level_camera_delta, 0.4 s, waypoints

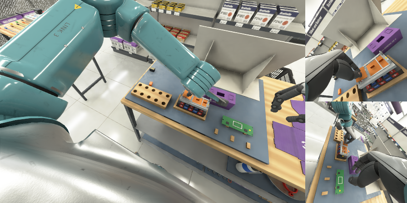R 375 268 148, 0 100 0, -45 0 89, 22, tips 15 28 124, 23 65 125, 6 65 125. L 163 369 303, -2 99 11, -38 9 -92, 0, tips 15 -41 125, 16 -54 126, 7 -45 66. Base. Camera 478, 0 82 57, 100 0 0

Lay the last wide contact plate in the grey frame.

R500500500500500500499t500500500i500500500m500499500 L499501498499502485500t501495499i501506498m500500500 B500500500
